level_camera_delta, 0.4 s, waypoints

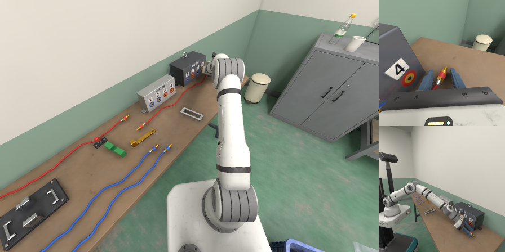R 160 542 946, 14 55 82, 99 0 -17, 42. Base. Camera 561, 0 79 62, 100 0 0

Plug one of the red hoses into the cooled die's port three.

R500502500500500500460 B500500500
